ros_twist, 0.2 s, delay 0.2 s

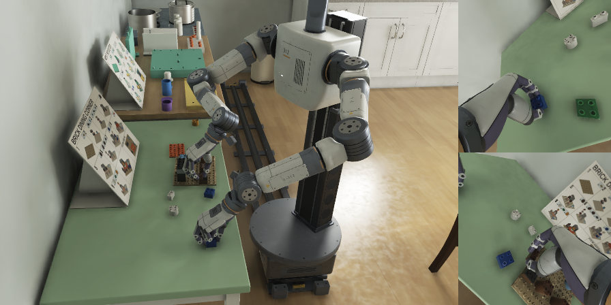R 564 40 66, 0 1 -100, 98 -19 0, 18, tips 16 29 124, 23 56 124, 6 68 126, -10 43 56, -22 42 51. L 669 295 22, 0 0 -100, -92 39 0, 26, tips 15 -25 124, 24 -66 125, 7 -67 126, -10 -43 56, -22 -42 50. Base. Camera 1144 1085 918, -47 -70 -53, -84 55 3

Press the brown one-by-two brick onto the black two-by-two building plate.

right_twist: {linear: {x: -0.034, y: -0.027, z: 0.005}, angular: {x: 0.01, y: -0.01, z: -0.71}}
right_gripper: {position: 0.003}
right_thumb: {thumb_x: -0.007, thumb_y: -0.001, thumb_z: 0.000}
right_index: {index_x: 0.000, index_y: 0.000, index_z: 0.000}
right_middle: {middle_x: 0.000, middle_y: 0.000, middle_z: 0.000}
right_ring: {ring_x: 0.000, ring_y: 0.000, ring_z: 0.000}
right_little: {little_x: 0.000, little_y: 0.000, little_z: 0.000}
left_twist: {linear: {x: 0.000, y: 0.000, z: 0.000}, angular: {x: 0.00, y: 0.00, z: 0.00}}
left_gripper: {position: 0.011}
left_thumb: {thumb_x: 0.006, thumb_y: -0.001, thumb_z: 0.004}
left_index: {index_x: 0.000, index_y: 0.000, index_z: 0.000}
left_middle: {middle_x: 0.000, middle_y: 0.000, middle_z: 0.000}
left_ring: {ring_x: 0.000, ring_y: 0.000, ring_z: 0.000}
left_little: {little_x: 0.000, little_y: 0.000, little_z: 0.000}
cmd_vel: {linear: {x: 0.000, y: 0.000}, angular: {z: 0.00}}
